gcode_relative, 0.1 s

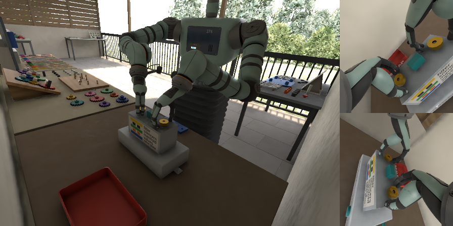R 571 21 933, 0 0 -100, 77 64 0, 45, tips 12 11 104, 20 69 105, 6 68 106. L 590 139 933, 0 0 -100, -98 20 0, 45, tips 12 -10 104, 20 -68 105, 5 -68 105. Base. Camera 953 401 1185, -75 -49 -44, -58 81 7

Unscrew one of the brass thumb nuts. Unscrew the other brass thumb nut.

T1 G91 G1 X8.8 Y0.5 Z0.2 A0.0 B0.0 C-0.3 S45.2
T2 G91 G1 X6.2 Y-6.4 Z0.1 A0.0 B0.0 C0.0 S45.8
